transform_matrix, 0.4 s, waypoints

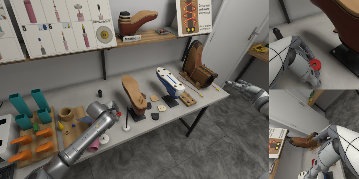R 395 -526 353, 99 4 -12, -1 -93 -37, 104, tips 9 -10 133, 25 112 135, 7 113 135, -11 113 131. L 688 -80 5, -16 -46 -87, -96 29 2, 24, tips 15 -20 122, 17 -74 124, 7 -47 80, -11 -44 72. Base. Camera 176 118 713, 64 -37 -67, -44 -89 7
right matrix: 0.125 -0.007 0.992 0.395 -0.367 -0.929 0.040 -0.526 0.922 -0.369 -0.118 0.353; gripper: 0.104; thumb: 0.009 -0.010 0.133; index: 0.025 0.112 0.135; middle: 0.007 0.113 0.135; ring: -0.011 0.113 0.131
left matrix: -0.241 -0.958 -0.158 0.688 -0.839 0.287 -0.462 -0.080 0.488 0.022 -0.873 0.005; gripper: 0.024; thumb: 0.015 -0.020 0.122; index: 0.017 -0.074 0.124; middle: 0.007 -0.047 0.080; ring: -0.011 -0.044 0.072
base: 0.000 0.000 0.000

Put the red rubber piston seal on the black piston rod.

right matrix: 0.124 -0.006 0.992 0.395 -0.366 -0.930 0.040 -0.527 0.922 -0.368 -0.117 0.352
left matrix: -0.240 -0.958 -0.159 0.688 -0.839 0.287 -0.462 -0.080 0.488 0.023 -0.873 0.005; gripper: 0.022; thumb: 0.014 -0.019 0.122; index: 0.018 -0.066 0.124; middle: 0.006 -0.048 0.080; ring: -0.011 -0.043 0.071
